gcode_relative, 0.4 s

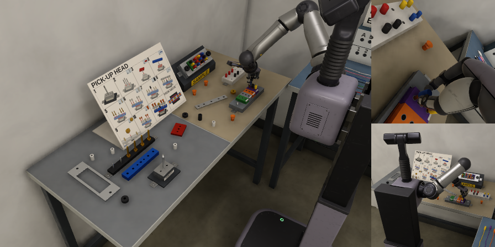R 416 -312 918, 0 0 -100, -9 -100 0, 1, tips 13 30 105, 13 50 106, 5 38 54, -8 35 49. Base. Camera -48 1016 1833, 40 -64 -65, -85 -53 0

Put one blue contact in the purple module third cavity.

G91 G1 X0.4 Y0.4 Z-9.0 A0.0 B0.0 C0.0 S0.4
M100 (thumb) 0.0 4.0 -2.0
M100 (index) 0.3 -5.0 -3.0
